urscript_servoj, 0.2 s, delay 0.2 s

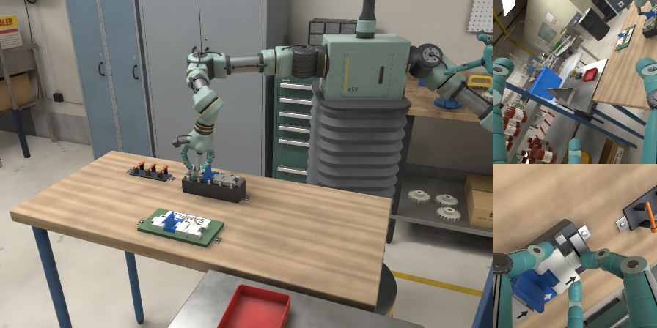R joints 78 88 -90 105 -141 109 -24, 327 -588 975, -12 -26 -96, -98 -12 15, 43, tips 0 -37 147, 13 8 141, -32 19 147. L joints 37 43 26 135 -103 98 -137, 376 220 1321, 49 -86 -12, -83 -42 -37, 142, tips 0 82 147, 71 -41 147, -71 -41 147. Torso joints 443. Base. Camera 1535 -383 1571, -90 -2 -43, -2 100 -1
servoj([1.3669, 1.5316, -1.5744, 1.8347, -2.4599, 1.9042, -0.4259]) # right
rq_move(177) # right
set_thumb([0.000, -0.037, 0.147]) # right
set_index([0.013, 0.008, 0.141]) # right
set_middle([-0.032, 0.019, 0.147]) # right
servoj([0.6442, 0.7508, 0.4487, 2.3633, -1.8031, 1.7066, -2.3988]) # left
rq_move(0) # left
set_thumb([0.000, 0.082, 0.147]) # left
set_index([0.071, -0.041, 0.147]) # left
set_middle([-0.071, -0.041, 0.147]) # left
set_torso([0.443])
set_base([0.000, 0.000, 0.0000])

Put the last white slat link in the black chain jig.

servoj([1.3663, 1.5315, -1.5748, 1.8332, -2.4593, 1.9031, -0.4253]) # right
set_thumb([0.000, -0.038, 0.147]) # right
set_index([0.014, 0.009, 0.141]) # right
servoj([0.6446, 0.7506, 0.4479, 2.3630, -1.8034, 1.7064, -2.3986]) # left
